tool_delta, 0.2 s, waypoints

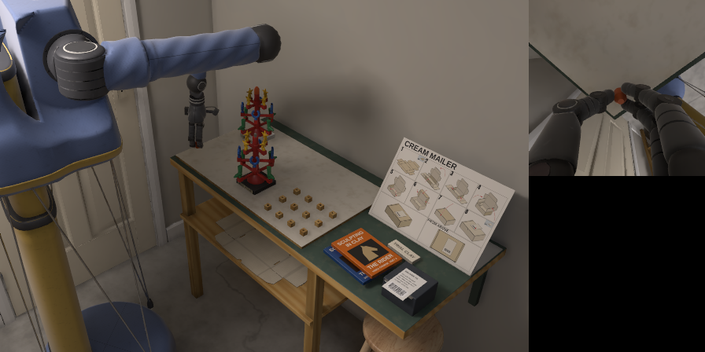R -277 1217 2012, -5 100 1, -9 1 -100, 9, tips 0 -15 176, 15 16 177, -15 18 178. Base. Camera 1300, 0 57 82, 100 1 0

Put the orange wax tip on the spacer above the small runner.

R531523461500501524491t500514494i500490496m500487495 B500500500
